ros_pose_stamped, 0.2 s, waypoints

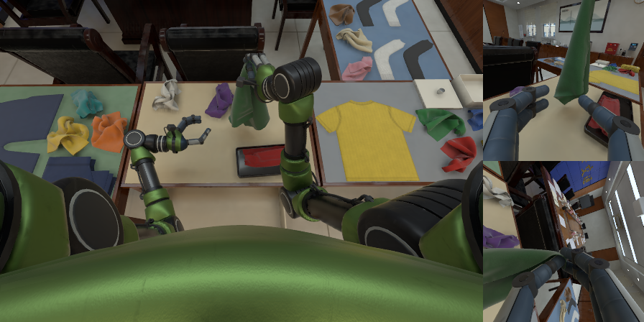R 569 -25 1205, 91 33 -24, 31 -16 94, 0, tips 0 -6 146, 12 4 148, -12 3 147. L 489 152 985, 64 -76 -14, -76 -65 0, 44, tips 0 31 145, 12 -30 147, -12 -30 146. Base. Head 0 69. Camera 89 1 1638, 36 0 -93, 0 -100 0
right_pose: {position: {x: 0.5686, y: -0.0252, z: 1.2053}, orientation: {x: 0.532, y: 0.582, z: 0.545, w: 0.284}}
right_gripper: {position: 0.0000}
right_thumb: {thumb_x: 0.0000, thumb_y: -0.0059, thumb_z: 0.1465}
right_index: {index_x: 0.0115, index_y: 0.0036, index_z: 0.1480}
right_middle: {middle_x: -0.0115, middle_y: 0.0033, middle_z: 0.1472}
left_pose: {position: {x: 0.4891, y: 0.1525, z: 0.9852}, orientation: {x: 0.685, y: -0.317, z: 0.595, w: 0.276}}
left_gripper: {position: 0.0437}
left_thumb: {thumb_x: 0.0000, thumb_y: 0.0312, thumb_z: 0.1452}
left_index: {index_x: 0.0115, index_y: -0.0296, index_z: 0.1466}
left_middle: {middle_x: -0.0115, middle_y: -0.0296, middle_z: 0.1464}
base: {forward: 0.0000, left: 0.0000, turn_left: 0.000}
head: {pan: 0.000, tilt: 1.198}

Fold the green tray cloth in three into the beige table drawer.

right_pose: {position: {x: 0.5685, y: -0.0252, z: 1.2054}, orientation: {x: 0.532, y: 0.582, z: 0.545, w: 0.284}}
right_thumb: {thumb_x: 0.0000, thumb_y: 0.0103, thumb_z: 0.1382}
right_index: {index_x: 0.0115, index_y: -0.0104, index_z: 0.1414}
right_middle: {middle_x: -0.0115, middle_y: -0.0078, middle_z: 0.1420}
left_pose: {position: {x: 0.4892, y: 0.1522, z: 0.9849}, orientation: {x: 0.685, y: -0.317, z: 0.595, w: 0.276}}
left_gripper: {position: 0.0436}
left_thumb: {thumb_x: 0.0000, thumb_y: 0.0306, thumb_z: 0.1452}
left_index: {index_x: 0.0115, index_y: -0.0291, index_z: 0.1465}
left_middle: {middle_x: -0.0115, middle_y: -0.0291, middle_z: 0.1463}
base: {forward: 0.0002, left: -0.0002, turn_left: 0.000}
